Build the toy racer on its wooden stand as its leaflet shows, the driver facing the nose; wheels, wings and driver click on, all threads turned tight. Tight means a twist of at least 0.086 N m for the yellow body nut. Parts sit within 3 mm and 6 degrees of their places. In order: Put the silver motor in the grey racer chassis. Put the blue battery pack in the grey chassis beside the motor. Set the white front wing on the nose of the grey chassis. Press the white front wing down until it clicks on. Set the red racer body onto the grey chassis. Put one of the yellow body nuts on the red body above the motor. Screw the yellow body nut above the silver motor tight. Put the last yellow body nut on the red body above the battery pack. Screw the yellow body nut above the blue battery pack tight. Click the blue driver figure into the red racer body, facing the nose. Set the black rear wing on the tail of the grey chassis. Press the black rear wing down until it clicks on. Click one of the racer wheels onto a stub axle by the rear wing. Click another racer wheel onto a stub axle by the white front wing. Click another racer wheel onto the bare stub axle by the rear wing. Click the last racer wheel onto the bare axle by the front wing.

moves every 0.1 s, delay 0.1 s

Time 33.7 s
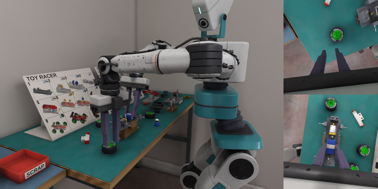C514 R487580480485595474411499545029e525506567 L475585420500600500567500574032e537510379

hold
R501504502
R501501502
R501497501
R501494501
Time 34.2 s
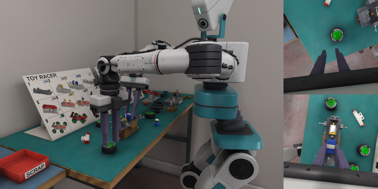C514 R487580481486596474411500545029e525506567 L475585420500600500567500574032e537511379

hold
R500498500
hold
hold
R500501501503500502500
R499503502507500504500
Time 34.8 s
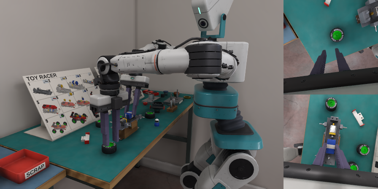C514 R487578481487596474411500545029e525506567 L475585420500600500567500574032e537510379

R499504501
R500505500502500501500
R500504499
R500502498
R501502497
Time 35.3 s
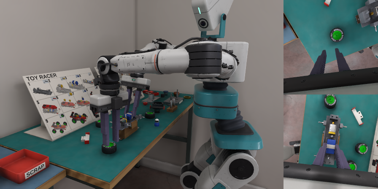C514 R487580481483597481411493545029e525504564 L475585420500600500567500574032e537510379

R501502497
R501502497
R501503497
R501504498497500498500
R501506499494500497500
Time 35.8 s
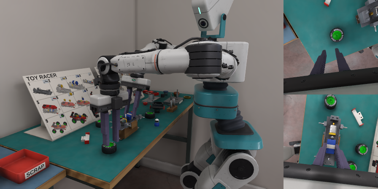C514 R487580480482597481411493545029e525504562 L475585420500600500567500574032e537510379

R500509500495500496500
R501511501497500496500
R501513501
R501513501
R501511502
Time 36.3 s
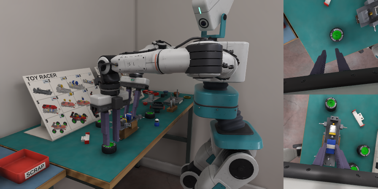C514 R487580480485595474411499546029e524507567 L475585420499600500567500574032e537510379

R501508502
hold
hold
R501504502
R501501502
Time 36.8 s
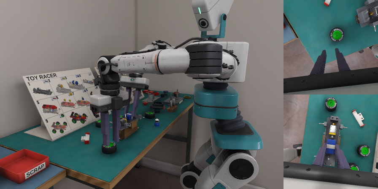C514 R487580480486595474411499546029e524507567 L475585420500600500567500574032e537510379

R501497502
R500494501
R500494499
hold
hold
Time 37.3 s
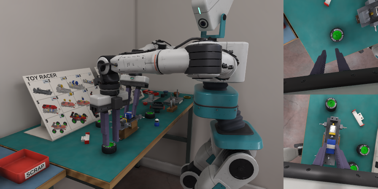C514 R487578480487596474411500546029e525506567 L475585420500600500567500574032e537510379

hold
R500501502504499502500
R500503503507499504500
R500505501505500503500
R500505500
R500503499
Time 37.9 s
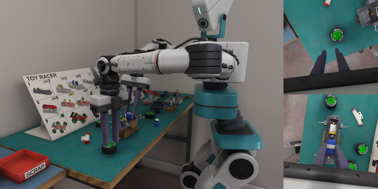C514 R487580481483597480411494545029e525504564 L475585420500600500567500574032e537510379

R500502497
R501502496
R501502496
R501502497
R500501497
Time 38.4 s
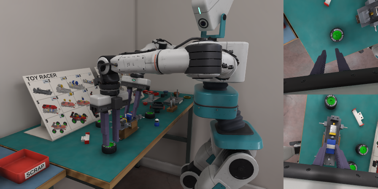C514 R487580480483597480411493545029e525505563 L475585420500600500567500574032e537510379

R500503498497500499500
R500505499494500498500
R500507500495500497500
R500508501497500498500
R500507501498500499500
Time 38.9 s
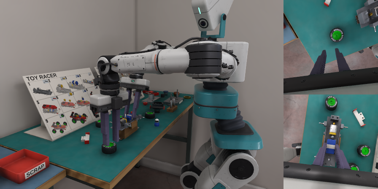C514 R487582480486596475411498545029e524507565 L475585420500600500567500574032e537510379

hold
R501503501
R501501501
R501500502
hold
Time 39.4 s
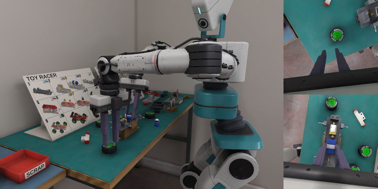C514 R487582480486595473411500545029e524508567 L475585420500600500567500574032e537510379

R500500501
hold
R500500500501500500537 L500500500500500500540
L500500500500500500540
L500500500500500500540
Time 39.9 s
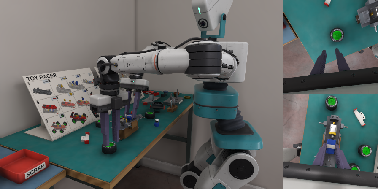C514 R487582480486596474411499545029e524508567 L475585420500600500567500574032e537510379

L500500500500500500540
L500500500500500500540
L500500500500500500537
hold
hold
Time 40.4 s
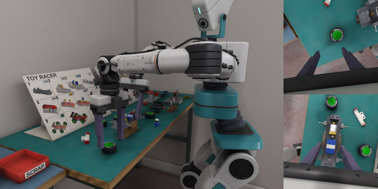C514 R487582480486596474411499545066e524508567 L475585420500600500567500574089e537510379

hold
hold
R500498500 L499500501500502500500
R500485500 L494501507500512500500
R500473505e503484505 L488501515500523500500
R503476522e505484522 L484501520500532500500
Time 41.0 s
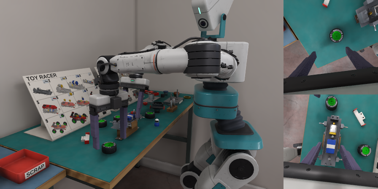C514 R488579480486596474411499545066e525506567 L473585421500600500573500568105e536510380

R507487540e507489539 L482502523500536500500
R508496548 L481502524500538500500
R508501550 L480501524500538501500
R508503550500500499500 L481502523500538501500
R508503550 L481502523500538500500e480495522
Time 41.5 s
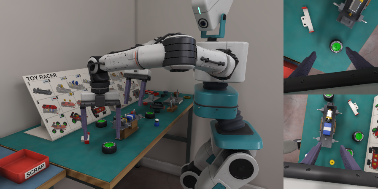C514 R490573501486595474411499545066e529501587 L464586434500600500600500508105e523507390

R509503550 L481502523500538500500
R509503550 L480501524500538501500
R508503550 L481502524500538501500
R508503550e529503537 L481502523500538501500
R508503550e530503533 L481502523500538501500
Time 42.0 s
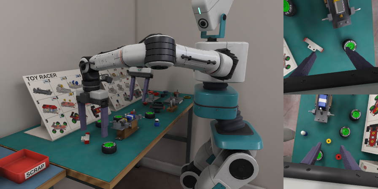C514 R495574529486595474411499545066e542504611 L453587447501600500579499439105e512507403

R508503549e532504531 L481502523500537500500
R508503549 L483502521500533500500
R508503550 L487501517500528501500
R509503550 L493500509500516501500
R508503549 L497500503
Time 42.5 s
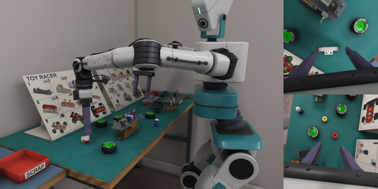C514 R499576556486595474411500545066e560507629 L443588458501600500526499403105e504510416

R508505548
R507509544
R505517531
R503523517
R501516507
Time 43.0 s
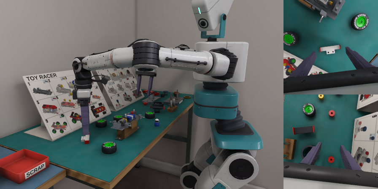C514 R503580580486595473411500545066e576513637 L443588459500600500522500402105e504510417

R500505502e500499500
Re498497499
hold
L500502500
L500509501500501500500
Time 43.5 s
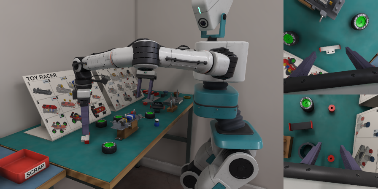C514 R503585582487596474411500545066e577513638 L443588459500600500522500402105e504509417

R500500500 L500518502
L500521502e498506504
L499519501
L500514500
L500511500
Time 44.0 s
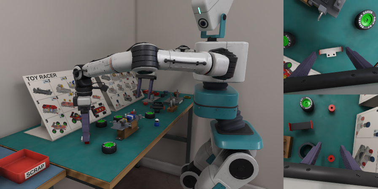C514 R503585582487596474411500545066e577514638 L443596460500600500521500402105e503513419

L500505500
hold
L500500500
hold
L500500500500500500478
L500500500
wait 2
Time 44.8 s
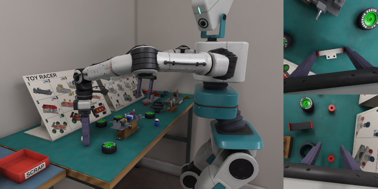C514 R503585582486596474411500545066e577514638 L443599460500600500521500402105e503514419

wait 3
L500500500500500500495
hold
hold
L500484500
L502468501
L510461507500495500500
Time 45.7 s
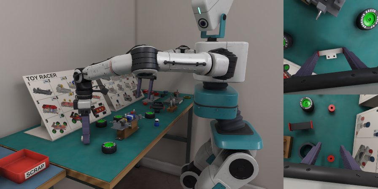C514 R503585582487596474411500545066e577514638 L443597460500600500521500402087e503513418

L520463514500490499500e506478494
L530470522500486499500e507478494
L538479527500483499500e507482494
L541484528500481499500
L541485528500481499500
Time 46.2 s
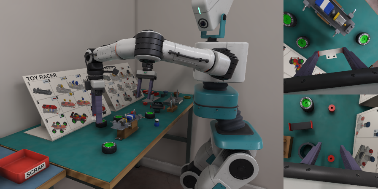C514 R504585582487596474411500545066e577514638 L455579469499600500540500409087e506502415

L541485529501481499500
L541485530501481499500e502484507
L540485530500481499500
L540485529500481499500
L541487529500481499500
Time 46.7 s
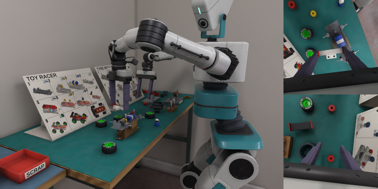C514 R503585582487596474411500545066e577514638 L478571485500600500570500429087e508494417

L539492528500481499500
L531508522501485499500e498492516
L522524516501489500500
L511532508
L503532503
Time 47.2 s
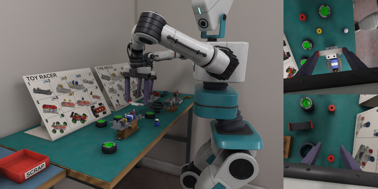C514 R503585582487596474411500545066e577514638 L496572498500600500589500453087e507489425

L500520500
hold
L500500500
hold
hold
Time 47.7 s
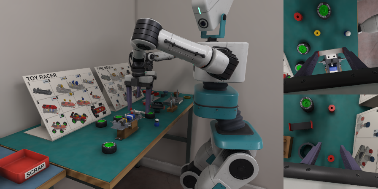C514 R503585582486596474411500545066e577514638 L497581499500600500589500454087e505493427

L500501500500499500500
L500502501
L500503501
L499504501
L499505500
L500504500
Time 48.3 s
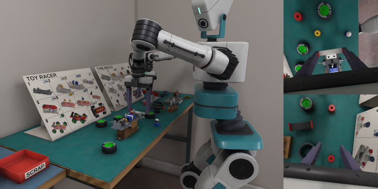C514 R503585582486596474411500545066e577514638 L497582499500600500589500455087e504494427

L501504500
L500504500
L500503500
hold
hold
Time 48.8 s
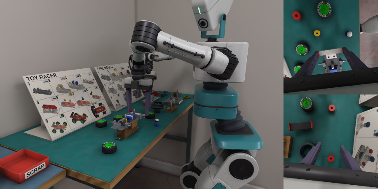C514 R503585582486596474411500545066e577514638 L497584499500600500589500455087e504495427

L500501500500500500533
hold
hold
hold
hold
hold
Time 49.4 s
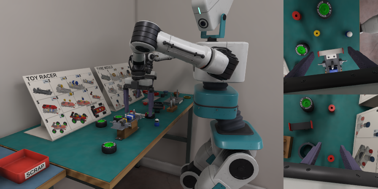C514 R503585582487596474411500545066e577514638 L497585499500600500589500455120e504495428

L499495499500496500500
L498488496499489500500e504490497
L496485492499480501500e506487496
L493487487499470502500e507488492
L492489485499465502500e507490491
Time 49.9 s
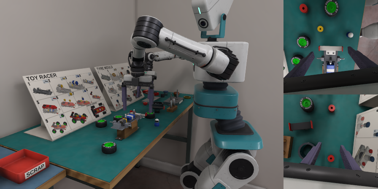C514 R503585582486596474411500545066e577514638 L496580497499600499597501477120e505492426

L492490484498464501500e507489493
L493490484498463502500
L492490485499463503500
L492490485499463503500
L492490485499463503500e508489495
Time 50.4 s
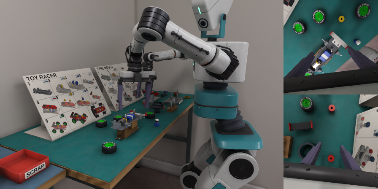C514 R503585582486596474411500545066e577514638 L491574488497600495589505546120e509486421

L492492485499463503500e508488496
L493496485499464503500e507491496
L494507488499472503500
L497522494499485501500
L500525498
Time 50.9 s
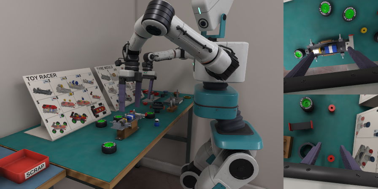C514 R504585582486596474411500545066e577514638 L488574481495599491546510588120e513482419

L500513500
hold
hold
hold
L500504500
L499509500
